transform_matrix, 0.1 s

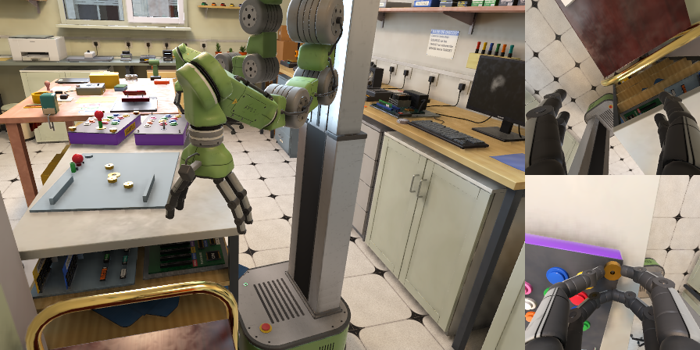R 291 -587 73, 0 14 -99, -100 6 0, 17, tips 18 -16 145, 18 17 145, -18 4 140, -18 -5 140. L 417 462 138, 0 0 -100, 79 -62 0, 126, tips 18 74 147, 18 -74 147, -18 -74 147, -18 74 147. Base. Camera 536 1050 494, -33 -85 -41, -94 35 3
right matrix: -0.059 -0.998 0.004 0.291 -0.989 0.059 0.136 -0.587 -0.136 0.004 -0.991 0.073; gripper: 0.017; thumb: 0.018 -0.016 0.145; index: 0.018 0.017 0.145; middle: -0.018 0.004 0.140; ring: -0.018 -0.005 0.140
left matrix: 0.616 0.788 -0.001 0.417 0.788 -0.616 0.000 0.462 -0.001 -0.001 -1.000 0.138; gripper: 0.126; thumb: 0.018 0.074 0.147; index: 0.018 -0.074 0.147; middle: -0.018 -0.074 0.147; ring: -0.018 0.074 0.147
base: 0.000 0.000 0.000

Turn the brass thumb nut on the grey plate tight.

right matrix: -0.523 -0.849 0.076 0.299 -0.841 0.528 0.116 -0.591 -0.139 -0.003 -0.990 0.073; gripper: 0.003; thumb: 0.018 0.025 0.116; index: 0.018 -0.038 0.098; middle: -0.018 -0.037 0.104; ring: -0.018 0.036 0.105
left matrix: 0.616 0.788 -0.001 0.417 0.788 -0.616 -0.002 0.462 -0.002 0.000 -1.000 0.139
